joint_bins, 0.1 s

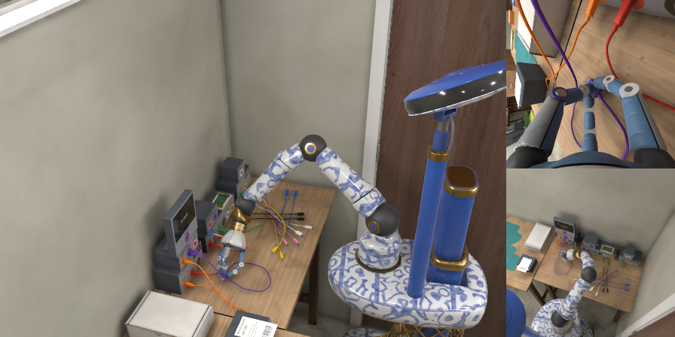R joints 31 51 36 98 35 37 66, 586 141 878, 16 73 -66, -15 -65 -75, 6, tips 0 -1 144, 14 5 146, -16 6 146. Torso joints 507. Base. Camera 140 1453 2189, 20 -82 -54, -98 -21 -4

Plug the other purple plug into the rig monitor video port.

128 126 128 128 128 129 129 0 128 128 128 128 128 128 128 128 128 128 128 128 128
